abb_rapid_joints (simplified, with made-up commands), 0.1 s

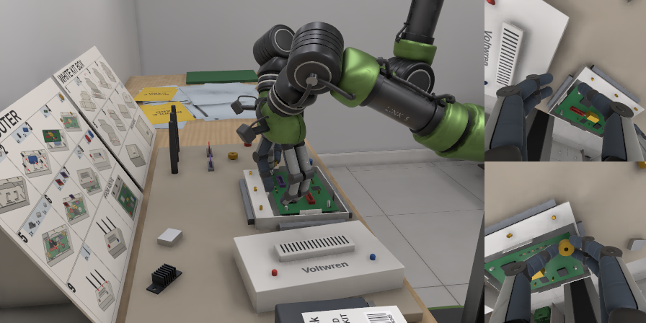R joints -12 4 108 32 -93 125, 486 -83 74, -1 -6 -100, -27 -96 6, 15, tips 0 -17 144, 12 14 147, -12 16 146. L joints -4 5 112 33 -93 131, 510 136 109, 0 0 -100, 48 -88 0, 37, tips 0 28 145, 12 -27 146, -12 -27 146. Torso joints 595. Base. Camera 643 804 435, -10 -92 -38, -99 11 -1
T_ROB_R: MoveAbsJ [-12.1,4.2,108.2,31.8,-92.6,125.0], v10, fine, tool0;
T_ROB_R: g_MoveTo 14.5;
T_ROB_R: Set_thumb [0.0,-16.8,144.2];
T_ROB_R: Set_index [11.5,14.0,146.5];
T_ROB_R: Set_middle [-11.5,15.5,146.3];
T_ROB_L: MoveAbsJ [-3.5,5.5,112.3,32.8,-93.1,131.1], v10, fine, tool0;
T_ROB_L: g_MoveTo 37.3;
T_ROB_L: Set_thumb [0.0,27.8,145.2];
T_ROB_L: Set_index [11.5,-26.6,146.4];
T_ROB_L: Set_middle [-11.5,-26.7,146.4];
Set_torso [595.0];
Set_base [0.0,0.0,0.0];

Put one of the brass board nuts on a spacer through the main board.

T_ROB_R: MoveAbsJ [-12.2,4.2,108.1,31.7,-92.4,125.0], v10, fine, tool0;
T_ROB_R: g_MoveTo 0.2;
T_ROB_R: Set_thumb [0.0,-8.8,141.8];
T_ROB_R: Set_index [11.5,5.0,143.5];
T_ROB_R: Set_middle [-11.5,8.0,143.7];
T_ROB_L: g_MoveTo 37.5;
T_ROB_L: Set_thumb [0.0,27.9,145.1];
T_ROB_L: Set_index [11.5,-25.9,146.5];
T_ROB_L: Set_middle [-11.5,-25.9,146.6];
Set_base [0.1,0.1,0.0];
